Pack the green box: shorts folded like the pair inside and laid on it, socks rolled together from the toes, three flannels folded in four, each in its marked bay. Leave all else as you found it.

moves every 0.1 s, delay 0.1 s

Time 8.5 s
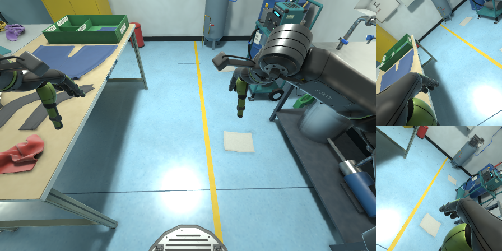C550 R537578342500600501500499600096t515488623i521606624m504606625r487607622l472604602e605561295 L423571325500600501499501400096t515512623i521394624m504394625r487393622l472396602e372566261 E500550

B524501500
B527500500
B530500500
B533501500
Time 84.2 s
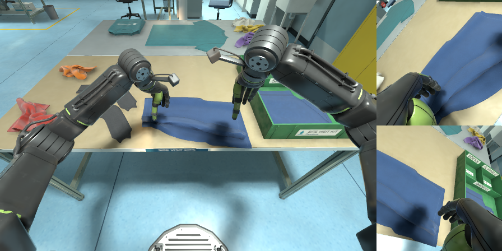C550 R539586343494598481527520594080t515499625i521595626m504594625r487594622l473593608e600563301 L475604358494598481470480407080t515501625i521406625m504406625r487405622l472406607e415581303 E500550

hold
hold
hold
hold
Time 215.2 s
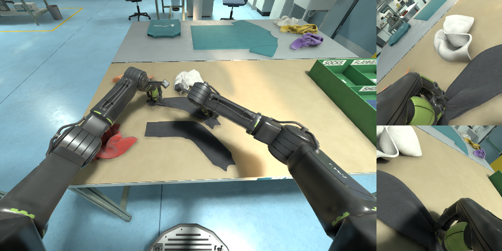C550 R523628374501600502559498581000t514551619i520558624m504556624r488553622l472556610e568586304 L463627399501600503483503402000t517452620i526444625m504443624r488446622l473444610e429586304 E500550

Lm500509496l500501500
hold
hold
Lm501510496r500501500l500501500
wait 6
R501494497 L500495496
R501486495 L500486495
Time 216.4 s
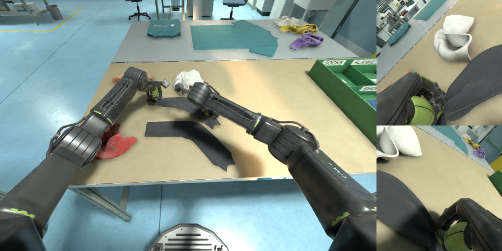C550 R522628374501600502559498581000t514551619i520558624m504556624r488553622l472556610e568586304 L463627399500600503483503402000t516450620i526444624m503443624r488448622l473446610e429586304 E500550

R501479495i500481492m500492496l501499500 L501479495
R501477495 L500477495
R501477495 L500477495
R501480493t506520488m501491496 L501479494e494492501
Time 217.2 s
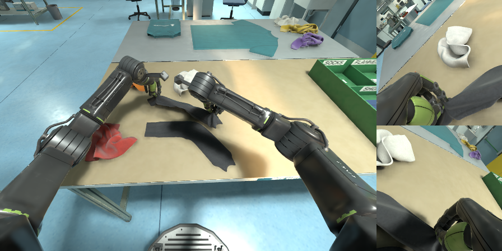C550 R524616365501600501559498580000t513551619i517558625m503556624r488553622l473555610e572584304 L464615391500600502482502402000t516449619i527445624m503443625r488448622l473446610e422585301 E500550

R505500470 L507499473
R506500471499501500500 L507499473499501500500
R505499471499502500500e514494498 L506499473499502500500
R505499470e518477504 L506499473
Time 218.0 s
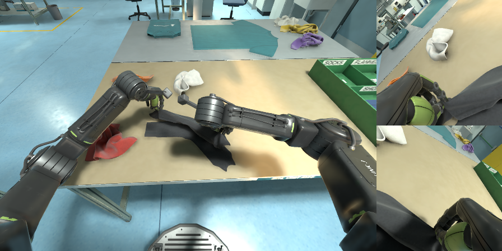C550 R528616340501600502562498579000t513551619i517558625m503556624r488553622l473555610e586577302 L469615369500600502479502402000t516449619i527445624m503444625r488448622l473446610e413594292 E500550

R504499482e504486502 L503499484
L502499494
hold
hold
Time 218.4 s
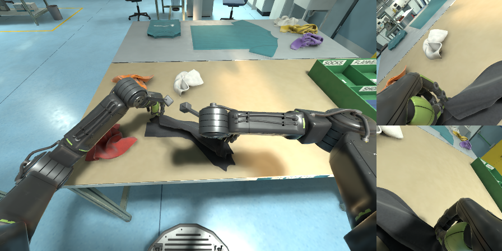C550 R529616333501600502563498578000t513551619i517558625m503556624r488553622l473555610e588570304 L470615362500600502478502403000t516449619i527445624m503444624r488448622l473446610e411596290 E500550

L500499499
hold
R499499499
R498499499 L499498498
R499499499
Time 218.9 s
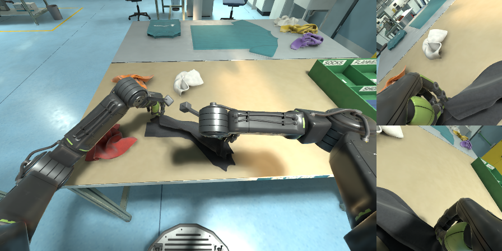C550 R529616333501600501563498578000t513551619i517558625m503556624r488553622l473555610e588570303 L471615362500600502477502403000t516449619i527445624m503444624r488448622l473446610e411596290 E500550

hold
hold
hold
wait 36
R500503496e502499500 L500504497
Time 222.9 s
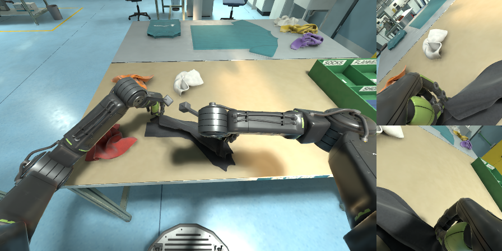C550 R528616333501600501563498578000t513551619i517558625m503556624r488553622l473555610e588571304 L470615362500600502477502403000t516449619i527444624m503444624r488448622l473446610e411595290 E500550

R500507493501498500500e502497500 L500508494
R501510492e502496500 L501510492
R501510492501498499500e502498500 L501510492
R501509493500498499500e501498500 L500510492
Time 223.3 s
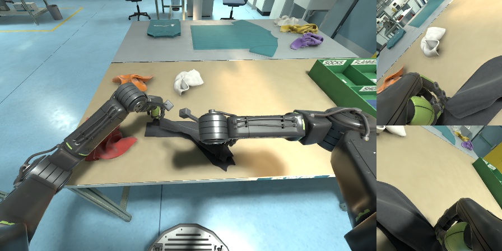C550 R528619331501600502561498579000t513551619i517558625m503556624r488553622l473555610e588570304 L470618360500600502478502403000t516449619i527444624m503444624r488448622l473446610e410597288 E500550

R500509493500498500500e501498500 L500509493
R500509493e500496501 L500509493
R501509494500499500500e499497501 L500508494
R501508494e499497501 L500508494
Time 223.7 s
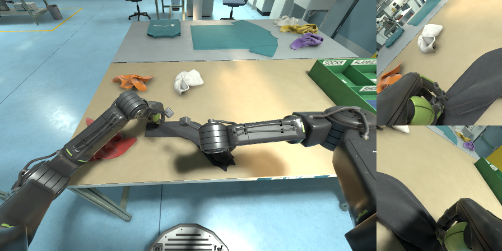C550 R529624328502600503559497580000t513551619i517558625m503556624r488553622l473555610e588569304 L470623357500600502478502403000t516449619i527444624m503444624r488448622l473446610e409599285 E500550

R501508495t506520489e498498501 L501507495i493517493
R500505497t505513494i502484494m501494497r500501500l500501500 L501504496t502487493i494514495m502506497r500499500l500499500
R500501498t503496502i503494498m501500500r500505500l499505500 Lt501504501i496505498m501500499r500494500l500495500
Rt502484505i502501500m501503501r500507500l500507500 L500500499t501516505i498497500m501497500r500492500
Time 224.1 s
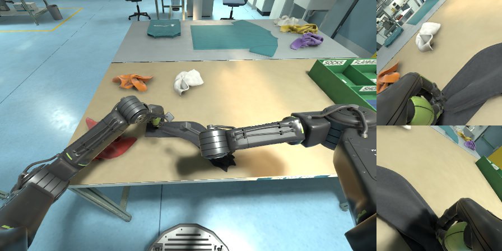C550 R529627327502600502559497581000t514551619i519558625m503556624r488553622l473555610e588568304 L471626355500600502478502403000t514449619i524444625m503443625r488447622l473446610e408601283 E500550

Rt501482505i501503501m501504501r500506500 Lt501518505i498496500m501497500l500495499
Ri501503501l500504500 Lt502518505i497497500l500495500
Rt500492501i501505500m500504500r500504500l500504500 Lt501511502i498494500m500495501r500496500l500494500
Ri501505500 Lt500504500m500495500l500495500
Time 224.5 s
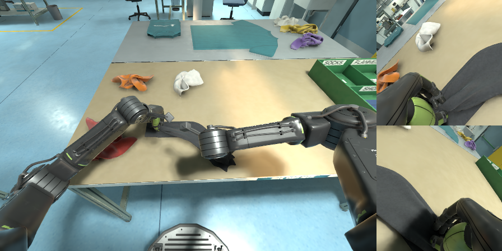C550 R529627326502600502559497581010t515534624i521559626m504560625r488560622l473562610e588568304 L471626355500600502478502403012t515468625i521440625m504440625r488440622l473439609e408601283 E500550

Li499495501m500495501
Ri500503500 Lt500499500
Rt500497500i500505500m500503500r500503500l500503500 Lt500502500i500496500m500495500r500497500l500497500
Lm500496500
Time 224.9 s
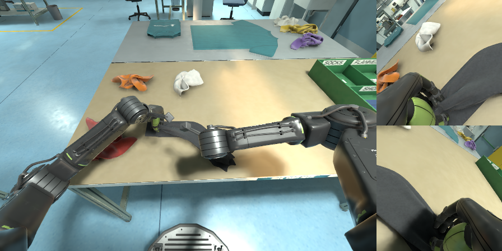C550 R529627327502600502559497581016t515532624i521563625m504562625r488563622l473565610e588568304 L471626355500600502478502403019t515470624i520435626m504435626r488437622l473435609e408601283 E500550

Li501497500
Ri500500501 Li501499500
Rt500496500i500501500m500503500r500503500l500503500 Lt500503500i501497500m500497500r500497500l500497500
hold
hold
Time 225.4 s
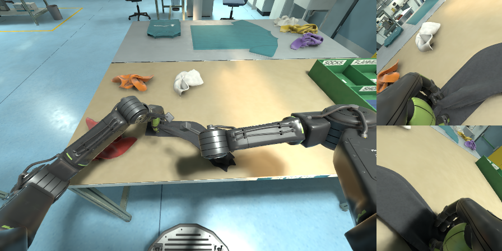C550 R529627327502600502559497581024t515528624i521567625m504566625r488567622l473569610e588568304 L471626356500600502478502403027t515473624i521431625m504431625r488433622l473431609e408601283 E500550

hold
Rt500497500i500503500m500503500r500503500l500503500 Lt500503500i500497500m500497500r500497500l500497500
Lm500496500
Rm500503500 Lm500498500
Lm500501500
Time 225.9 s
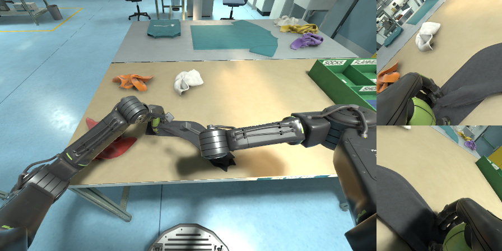C550 R529627327502600502559497581031t515524624i521570625m504570625r488571622l472573610e588568304 L471626355500600502478502403034t515477624i521428625m504427625r487429622l472427609e408601283 E500550

Rt500496500i500503500m500503500r500503500l500503500 Lt500503500i500497500m500499500r500497500l500497500
Li500496500
hold
hold
Rt500497500i500503500m500504500r500503500l500503500 Lt500503500i500498500m500497500r500497500l500497500
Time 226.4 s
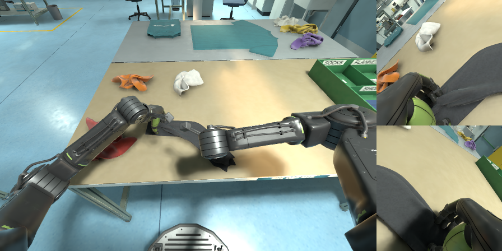C550 R529627327502600502559497581037t515521624i521573625m504573625r488574622l472575610e588568304 L471626355500600502478502403039t515479624i521424625m504426625r487426622l472424609e408601283 E500550

Lt500503500i500499500
hold
Li500501500
Rt500496500i500503500m500503500r500503500l500503500 Lt500504500i500498500m500497500r500497500l500497500
hold
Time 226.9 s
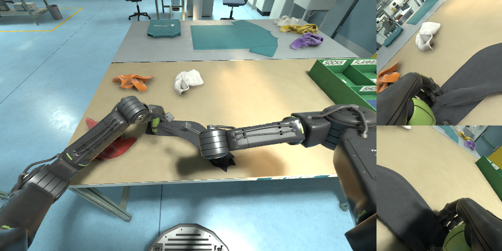C550 R529627326502600502559497581043t515518624i521576625m504577625r488577622l472578610e588568304 L471626355500600502478502403043t515482624i521423625m504424625r487423622l472422609e408601283 E500550

hold
hold
Rt500497500i500503500m500503500r500503500l500503500 Lt501503500i500497500m500497500r500497500l500497500
hold
Lt500502500
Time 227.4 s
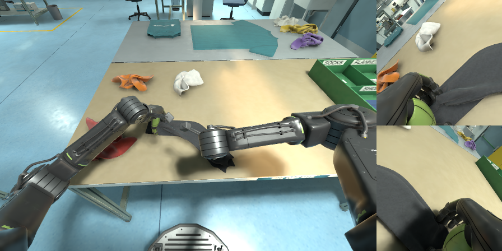C550 R529627326502600502559497581050t515514624i521579625m504580625r488580622l472582610e588568304 L471626355500600502478502403050t515486624i521421625m504421625r487420622l472418609e408601283 E500550

Rr500501500
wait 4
R501500500
hold
hold
hold
R500489499501499499500e499489503 L500488499
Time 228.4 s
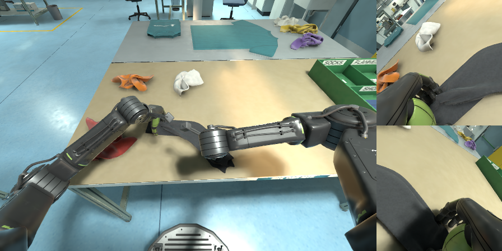C550 R529627327502600502559497581054t515512624i521581625m504582625r488582622l472584610e588568304 L471626355500600502478502403054t515488624i521419625m504419625r487418622l472416609e408601283 E500550

R500480499501497499500t500499501e499476505 L500477500
R500476499501496499500e500470505 L500471500
R502477499501496500500e503471502 L500473499
R509481499501492500500e515476495 L494478496
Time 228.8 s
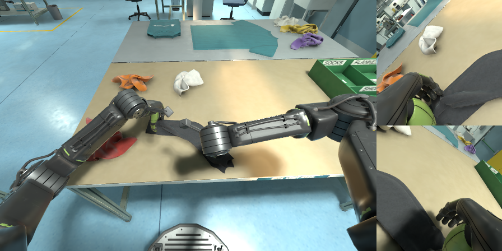C550 R529621327503600504556495583055t515511625i521581625m504582625r488582622l472584610e588560306 L470619356500600502478502403054t515488624i521419625m504419625r487418622l472416609e408598286 E500550

R516486500500488500500e525481488 L487482493
R519489500500485500500 L483484492e484493494
R519490500501485500500 L482486492501500499500e484491493
R519489501501485500500 L482485493
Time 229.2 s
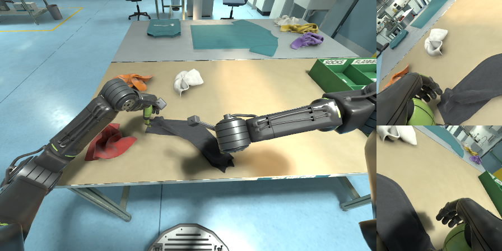C550 R533614327502600505545495589055t515511625i521581625m504582625r488582622l472584610e597550301 L467611354500600502478502403054t515488624i521419625m504419625r487418622l472416609e404595286 E500550

R519490500500485500500e535499472 L483487492
R519488501501485500500 L483486492
R519489500501485500500 L483486492501500500500
R519489500501485501500 L483486493
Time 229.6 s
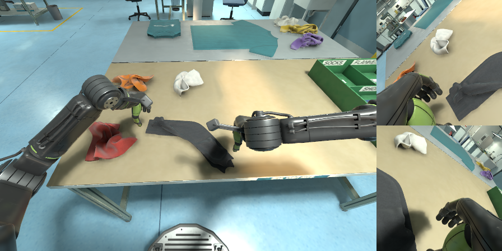C550 R543610328502600506520493598055t515511625i521581625m504582625r488582622l472584610e612549290 L458605350501600503477503403054t515488624i521419625m504419625r487418622l472416609e398592283 E500550

R519490500501485501500 L483486492
R519490501500485500500 L482485492
R519490501500486500500 L482486492
R519489501501486501500 L482486493501500500500
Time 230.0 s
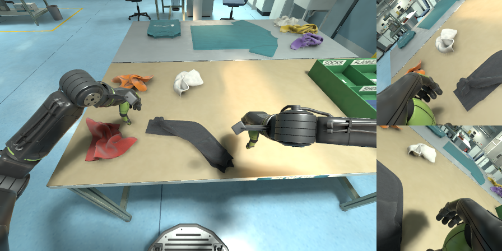C550 R551606328500600507498493600055t515511625i521581625m504582625r488582622l472584610e623547275 L451599348501600504477504403054t515488624i521419625m504419625r487418622l472416609e392589279 E500550

R517489500501486501500 L484487493
R511492500501491500500 L490491495
R504497500
hold
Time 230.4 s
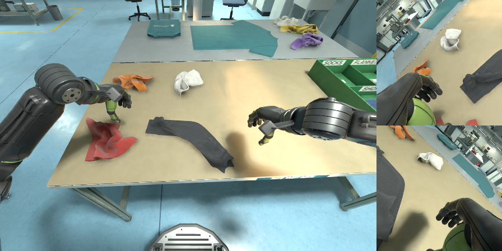C550 R557602329498600509480491598055t515511625i521581625m504582625r488582622l472584610e629547262 L444595345501600505477506403054t515488624i521419625m504419625r487418622l472416609e387586276 E500550

hold
hold
hold
hold
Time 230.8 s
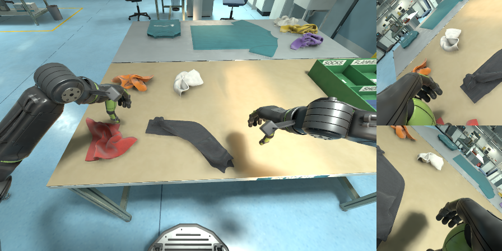C550 R558602329498600508480491598055t515511625i521581625m504582625r488582622l472584610e629547262 L444595345501600505477505403054t515488624i521419625m504419625r487418622l472416609e387585276 E500550

R499499498
hold
hold
hold
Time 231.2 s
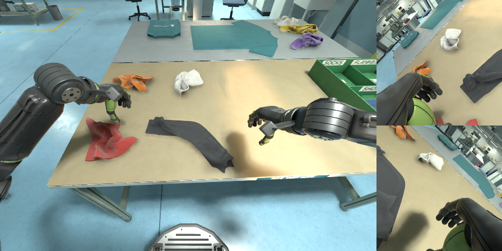C550 R557602329498600509480491598055t515511625i521581625m504582625r488582622l472584610e629547262 L444595345501600505477505403054t515488624i521419625m504419625r487418622l472416609e387585276 E500550

B497504501
B489513504
B478524508
B470531512
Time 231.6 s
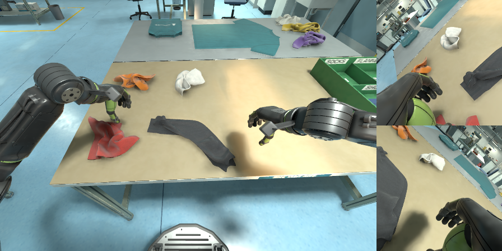C550 R557603328498600508480492598055t515511625i521581625m504582625r488582622l472584610e629547261 L444595345500600505477505403054t515488624i521419625m504419625r487418622l472416609e387585276 E500550

B469532512
R499498498 B475526509
B486515505
hold
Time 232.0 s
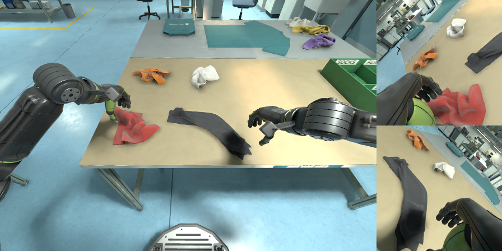C550 R558601329499600509480491597055t515511625i521581625m504582625r488582622l472584610e633547264 L445594346502600506477506403054t515488624i521419625m504419625r487418622l472416609e390586279 E500550

hold
hold
L498499498
hold
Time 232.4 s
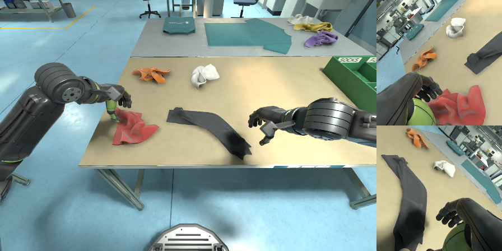C550 R557603329498600508480492598055t515511625i521581625m504582625r488582622l472584610e628547261 L444595345501600505477505403054t515488624i521419625m504419625r487418622l472416609e386585275 E500550

hold
hold
hold
hold
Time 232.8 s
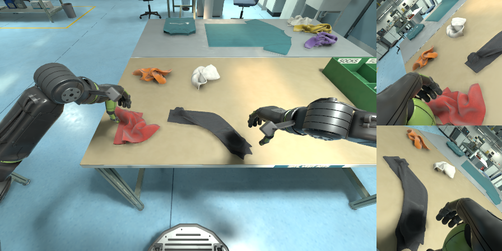C550 R557602329498600509480491598055t515511625i521581625m504582625r488582622l472584610e630547262 L444595345501600505477505403054t515488624i521419625m504419625r487418622l472416609e387585276 E500550

R500501499500499500500i500499500m500499500r500499500
R496509500500493500500t500504499i500498500r500498500l500498500
R494518502499487500500t501513499i499493500m500497500r500496500l500496500
R493523504499484500500t500504500i500497500m500496500
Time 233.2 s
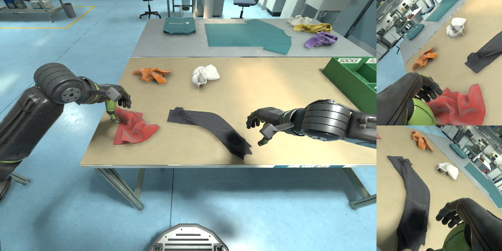C550 R556605329498600508473492596052t515514624i521580625m504581625r488581622l472583610e629548262 L444595345501600505477505403054t515488624i521419625m504419625r487418622l472416609e387585276 E500550

R492524505499484500500t500509499i500494500m500496500r500495500l500496499
R492524504499484499500t499499500i500498500m500496500
R493523503499485500500t500508499i500496500m500498500l500498500
R495519501499491500500t500497500i500501500m500498500
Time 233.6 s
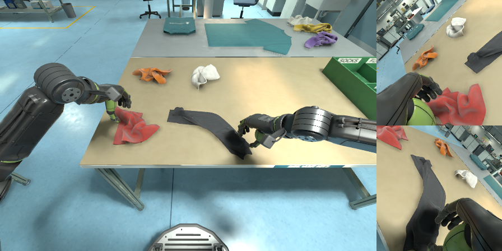C550 R553616331498600505451494587039t515521624i521574625m504576625r488576622l472578609e628550265 L444595345501600505477505403054t515488624i521419625m504419625r487418622l472416609e387585276 E500550

R498516499500497500500i500501500
R500515499
R500515499
R500515499
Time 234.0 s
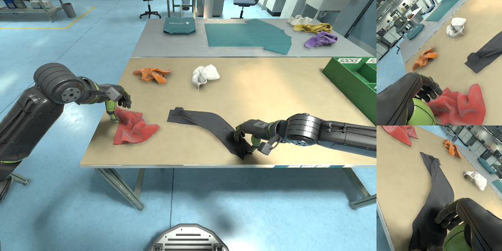C550 R552624332497600504446495584040t515519624i521575625m504575625r488575622l472577609e627553268 L444595345501600505477505403054t515488624i521419625m504419625r487418622l472416609e387585276 E500550

R500514500e497504505
R500508499e498500504
Re499498502
Rt500500501m500501501
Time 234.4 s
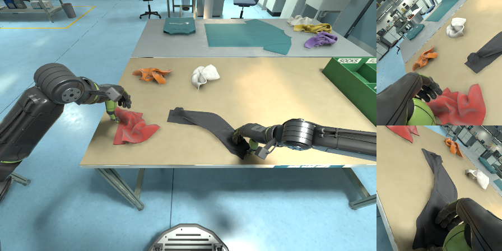C550 R552628332497600505446494584040t515519624i521574625m504574625r488575622l472577609e626554269 L444595345501600505477505403054t515488624i521419625m504419625r487418622l472416609e387585276 E500550

hold
hold
R500503500r500496500l500496500
R499503501t501512498i500494499m500497499r500494500l500494500
R499503501t502527493i500487497m500493498
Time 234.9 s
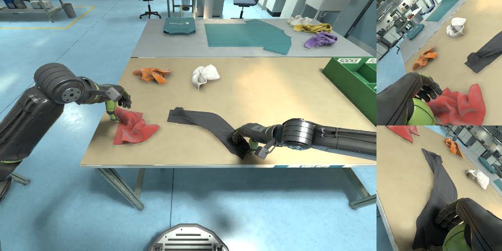C550 R552628332497600505446494584041t515518625i521574625m504574625r488574622l472576609e626554270 L444595345501600505477505403054t515488624i521419625m504419625r487418622l472416609e387586276 E500550

R499503502t504538486i499481495m500490497r500497500l500497500
R499502501t503529488i499483496m500490498r500496500l500496500
R499501500t502516493i500488497m500492499r500495500l500495500
R500500500i500487496m500493499r500495500l500495500
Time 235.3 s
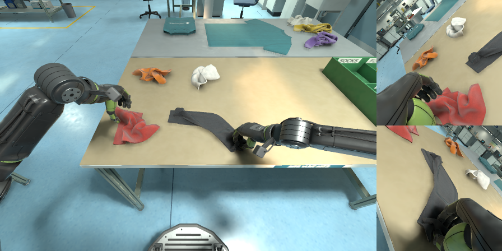C550 R551629333497600505446494584002t517546617i520562623m504565622r488568621l472570609e625554271 L444595345501600505477505403054t515488624i521419625m504419625r487418622l472416609e387586276 E500550

R499501501t502516493i500485496m500492499r500495500l500495500
R499501502t502517492r500496500l500495500
R499501501t502518491i499484495m501492498r500496500
R499502501t502519490i499483494m501492497r500497500l501496500
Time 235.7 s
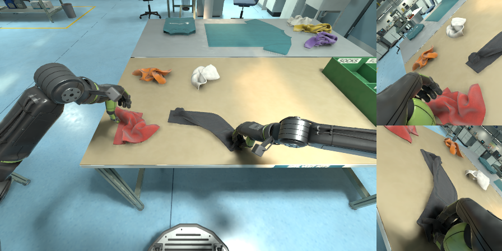C550 R551628334497600505446494584001t517546619i521561624m504561624r488561621l472564609e625554272 L444595345501600505477505403054t515488624i521419625m504419625r487418622l472416609e387586276 E500550

R498502501t502520490i499482494r500497500
R499502501m500492498
R499502502t502521489i499482493m500491497r500498500l500498500
R499502502t502522489i499481493
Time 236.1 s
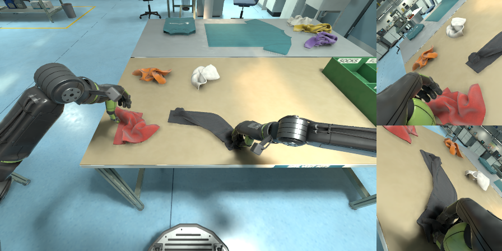C550 R550628335497600505446494584000t517545619i521561625m504560624r488558622l473560609e624554273 L444595345501600505477505403054t515488624i521419625m504419625r487418622l472416609e387586276 E500550

R499502501m501491497r500498500
R500502500l500499500
Rt503523488i500480492m501490496r500498500l500498500
Ri500479492m500490496
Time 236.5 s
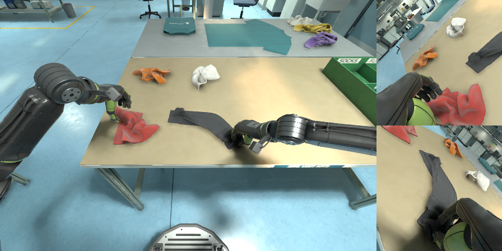C550 R550628336497600505446494584000t517545620i520561625m505559625r488555622l472557610e624554274 L444595345501600505477505403054t515488624i521419625m504419625r487418622l472416609e387586276 E500550

Rt503524487
Rr500499500
Rm500490496l500499500
Ri500479491r500499500
Rt503525487m501489496
Rr500499500
Ri497478491m501489495r500499500
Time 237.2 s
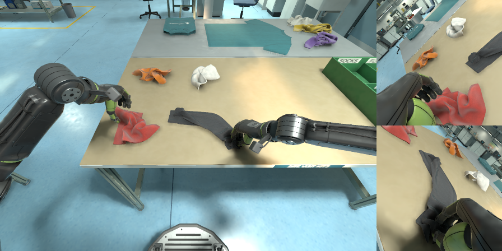C550 R550628336497600505446494584000t518545621i523561626m504559625r488554622l472556609e624554274 L444595345501600505477505403054t515488624i521419625m504419625r487418622l472416609e387586276 E500550

Rt501526486l500499500
Rr500499500
Rm501489495
Rr500499500
R500499500496500498500
R499493502493500496500
R498489503493500495500m500488495
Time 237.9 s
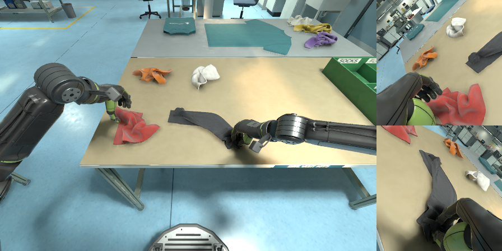C550 R550628336497600503446496584000t517546621i521561626m504559625r488553622l472555609e623553275 L444595345501600505477505403054t515488624i521419625m504419625r487418622l472416609e387586276 E500550

R498487503493500495500
R497486502493500495500i499476490
R497486503492500495500r500499500l500499500
R495488506490500494500t503527485
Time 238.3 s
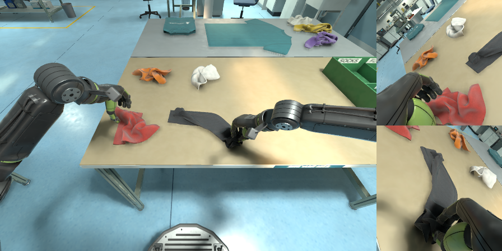C550 R549623337505600493446509584000t517545621i521561626m503558626r488552622l472555609e620548280 L444595345501600505477505403054t515488624i521419625m504419625r487418622l472416609e387585276 E500550

R493491510488500492500
R492492512488500491500
R492492512488500491500
R492492511487500492500
